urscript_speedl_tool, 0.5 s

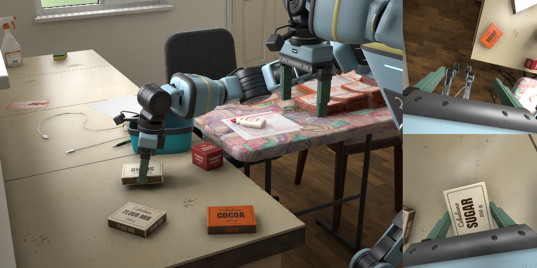R -182 582 1178, -22 98 -2, -7 1 100, 84. L 193 312 920, 0 100 0, -41 0 91, 110. Camera 1326, -1 38 93, 100 4 0

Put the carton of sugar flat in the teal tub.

speedl(in_tool([0.015, 0.074, -0.139, -0.17, 0.00, 0.80]), a=5) # right
rq_move(69) # right
speedl(in_tool([0.000, 0.000, 0.000, 0.00, 0.00, 0.00]), a=5) # left
rq_move(0) # left
